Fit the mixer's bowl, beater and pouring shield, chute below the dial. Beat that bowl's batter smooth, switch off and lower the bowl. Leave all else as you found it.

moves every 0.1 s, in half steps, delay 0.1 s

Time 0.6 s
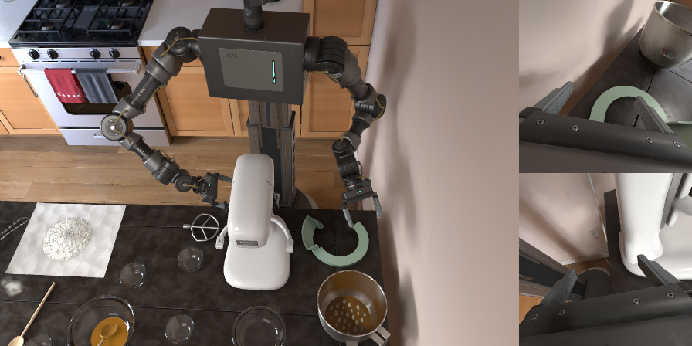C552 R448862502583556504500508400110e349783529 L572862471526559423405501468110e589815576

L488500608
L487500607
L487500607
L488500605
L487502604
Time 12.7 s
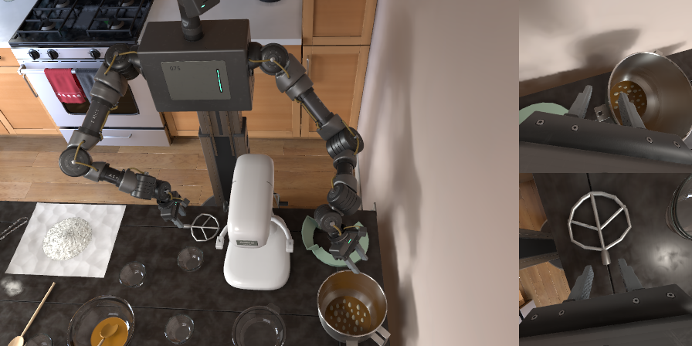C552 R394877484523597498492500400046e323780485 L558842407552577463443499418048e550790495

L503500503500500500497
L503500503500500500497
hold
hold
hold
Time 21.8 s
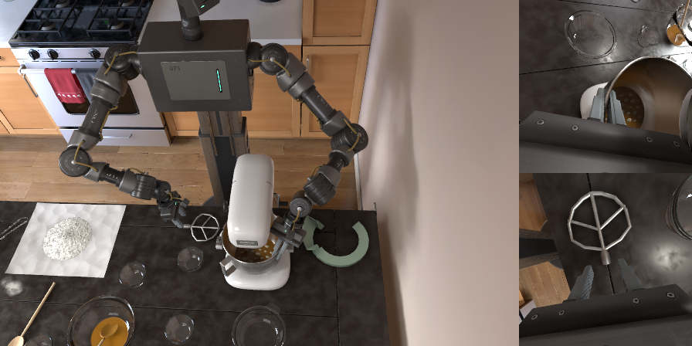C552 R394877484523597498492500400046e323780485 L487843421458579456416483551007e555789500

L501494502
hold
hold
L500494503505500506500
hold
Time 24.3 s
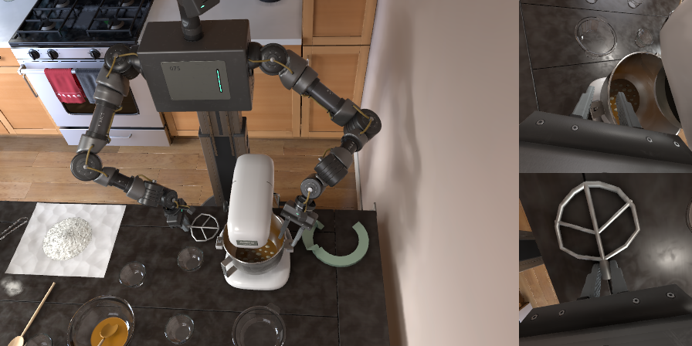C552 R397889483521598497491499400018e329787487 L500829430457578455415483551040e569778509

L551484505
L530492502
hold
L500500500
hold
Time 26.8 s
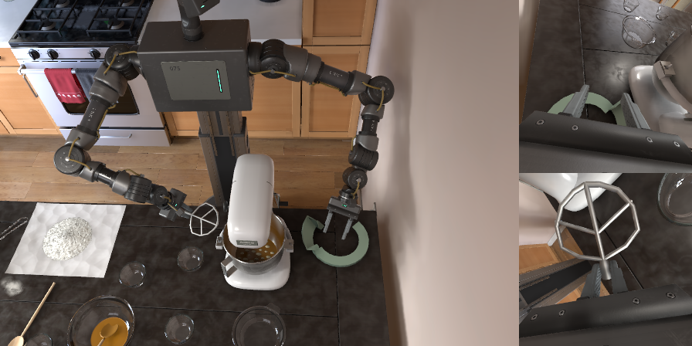C552 R405861483543588522451543424018e320776485 L544855447465566433408489537058e582771542

R521446488540542485500 L581560539482484497500
R518444488541542484500 L581558539482484497500
R517442486541542484500 L580558541482484497500
R517442483541540484500 L576554539482484497500
R518440480544538485500 L562544535485486497500
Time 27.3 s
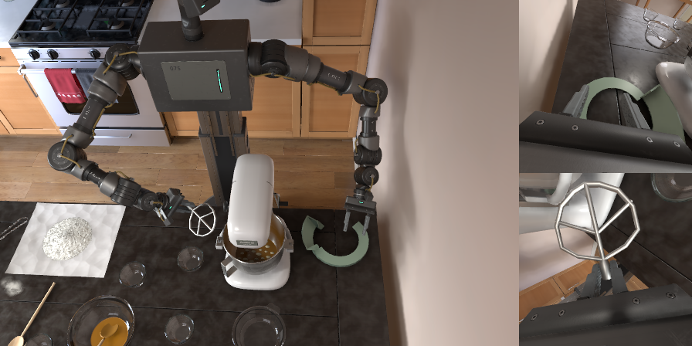C552 R410847480563571531437570467018e315777489 L565870457476555420403496526058e577782552

R518438480544538485500 L543528524490490498500
R517436476544536485500 L522514511494494499500
R517436476546536483500e482510520 L507506502
R517434473546534480500
R517432473548532479500
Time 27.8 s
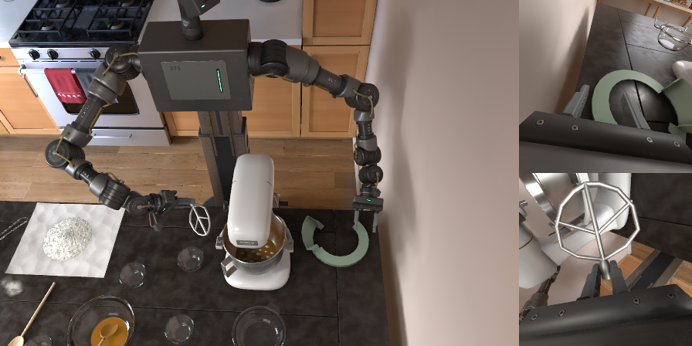C552 R414831474581549532445581518018e311779493 L573875461482550415402498520058e574788554

R517432470548530479500
R520432468549528478500
R521432465551526477500
R521434465552524475500
R519438464549522475500
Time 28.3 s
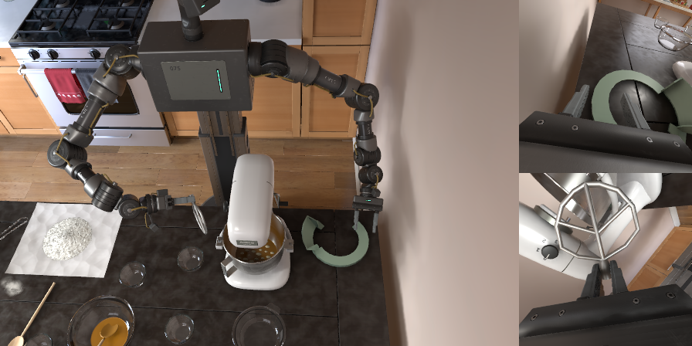C552 R420812465596516523472569567018e312787498 L573875461482550415402498520058e574787554

R520442461551520474500
R521446459551518474500
R523452455552516473500
R522464454551516474500
R523474453552516475500
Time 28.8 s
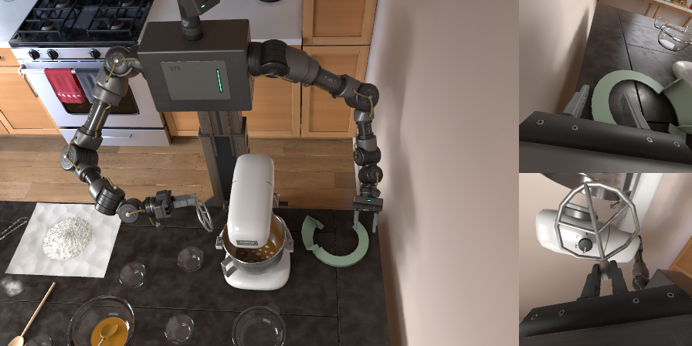C552 R424800455599489511494539592018e319799503 L573875461482550415402498520058e574787554

R522490454550514479500
R521502459544512485500
R516508469532510489500
R511508478523508494500
hold
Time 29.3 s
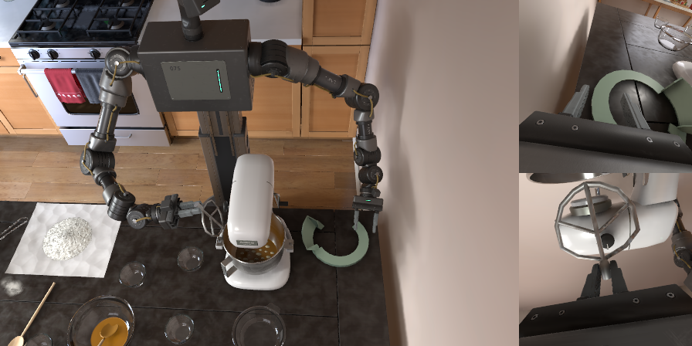C552 R429799445597475493508503600018e329808508 L573875461482550415402498520058e574787554

R500500497
hold
hold
R517514499498500501500
R536528496497502503500
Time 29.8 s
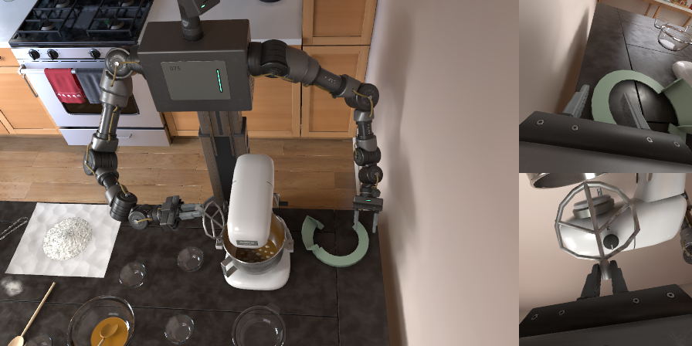C552 R431802444597475491509501600018e330808507 L573875461482550415402498520058e574787554

R552542494497502505500
R561550492496502508500
R561558492496502511500
R559562493497504513500
R553564495497504518500
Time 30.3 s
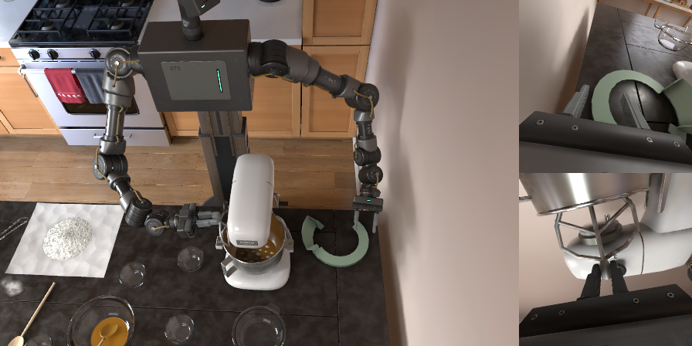C552 R445814442598482490511504599018e341809503 L573876461482550415402498520058e574787554

R550566498497502525500
R541562500501502533500
R535554502503502539500
R538538505505500537500
R543524509506500536500
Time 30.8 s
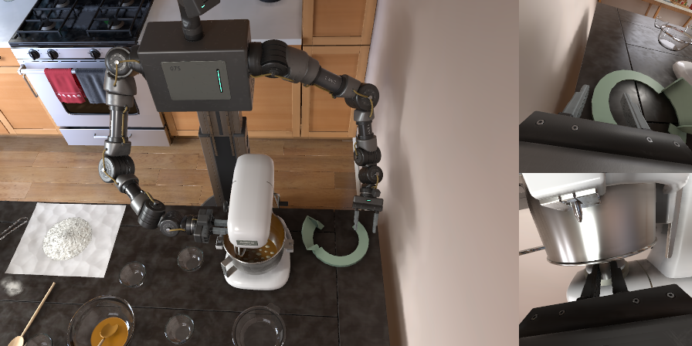C552 R457829443599513489510506599018e347807498 L573875461482550415402498520058e574787554

R547518513510500528500
R548514518511498520500
R544510516509498508500
R538504508505498503500
R528502503
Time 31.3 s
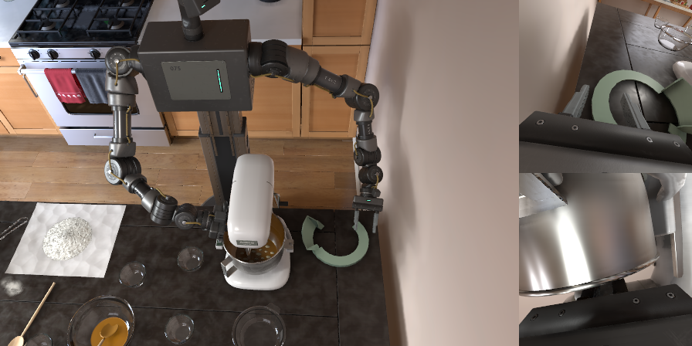C552 R467832445596526491509500600018e355805495 L573876461482550415402498520058e574787554

R524498498
R514500499
R506498501
hold
hold
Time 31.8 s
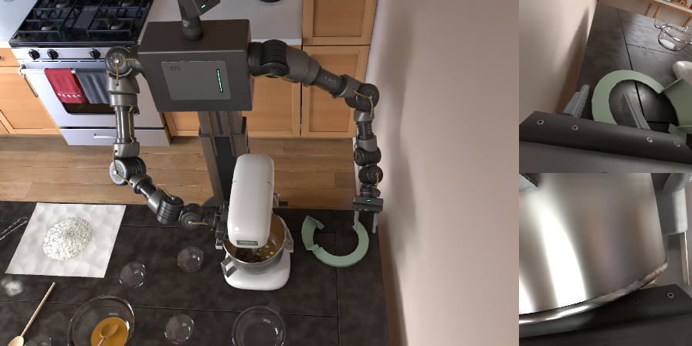C552 R471832445596526491509500600018e358805494 L573876461482550415402498520058e574787554

hold
R498500501500500500500
R498498501
R498494501
R498490501501500502500
R498488501
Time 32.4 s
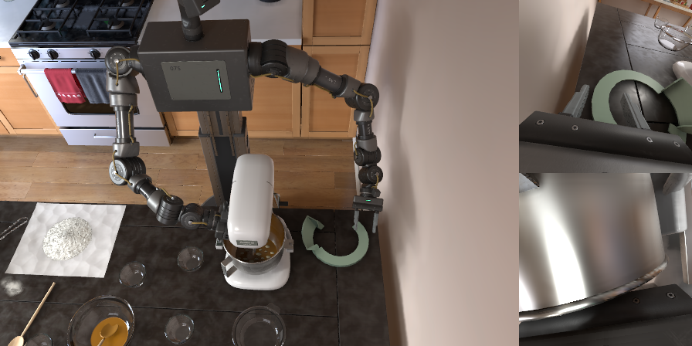C552 R471832445596526491509500600018e358805494 L573876461482550415402498520058e574787554

R498484501
R498478501
R498474501
R498470501
R500468503
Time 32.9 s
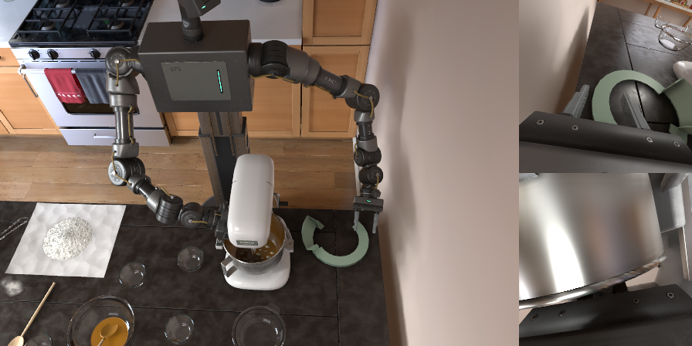C552 R470831445595529492509500600019e357804493 L573876460482550415402498520058e574787554

hold
R500482503
R500490503
R500500503
R500510503499502496500
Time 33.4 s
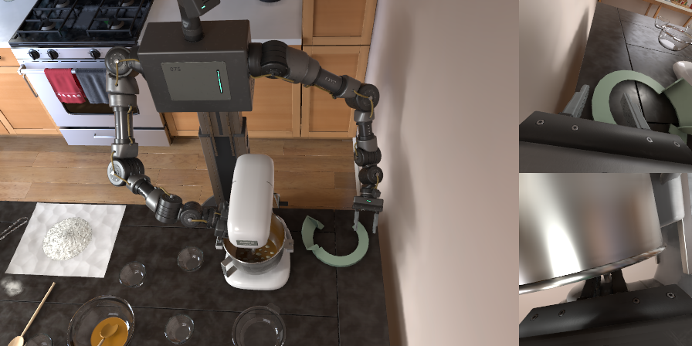C552 R470829445596528492508500600018e357804493 L573875461482550415402498520058e574787554

R500516503
R500518503
hold
hold
hold
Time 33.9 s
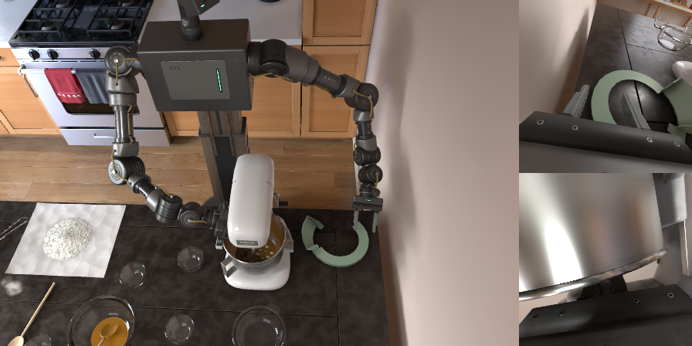C552 R471829445596525491509500600018e358804493 L572875461482550415402498520058e574788554

hold
R502500499500500500500
hold
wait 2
R502500499500502500516 L502516490500498497500
L502534480
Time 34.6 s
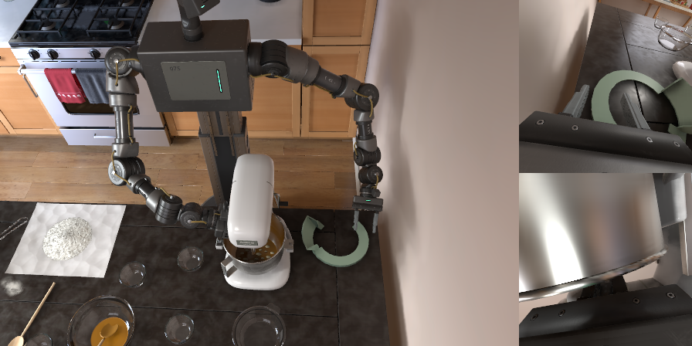C552 R471829445596526492508500600018e358804493 L573875461482550415402499520058e574788554

L500544474
R499502498 L499542477
R485510504500500503500 L499540483500500497500
R470514511501500504500 L500532490500500497460
R456508513 L497518497500500500460
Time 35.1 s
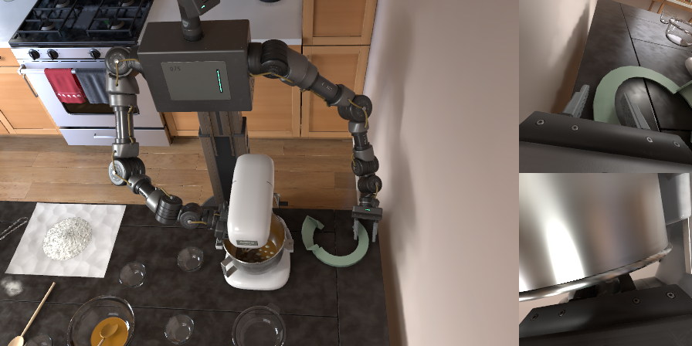C552 R470829445596525491509500600034e356805494 L573886455484550415402500519058e566798547

R451502509 L497504500500500500460
R448492506 L500498500500498500460
R445490506 L503500500500500500490
R441486507 L501500502500500500490
R440484505 L500500500500500497490
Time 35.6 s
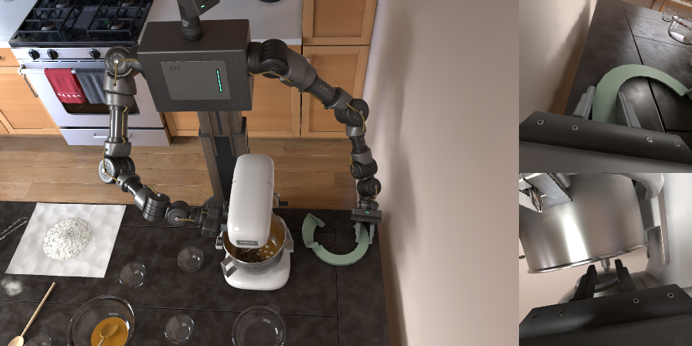C552 R457828447596526491509500600034e344805497 L573888455483550415402500519038e565799547

R444484504 L500500500500500497490
R457488504
R476492502 L500500500
L500500500
hold
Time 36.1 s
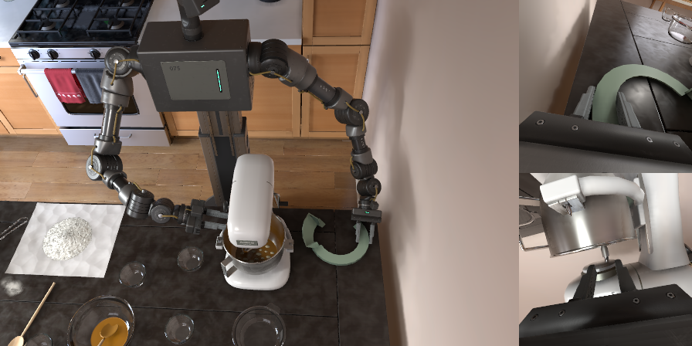C552 R446825448596526491509500600034e336804499 L572887455484550415402500519038e565799547

hold
hold
R498500501
R498500501498500501506 L500496500
R498498501494498502500 L497480500
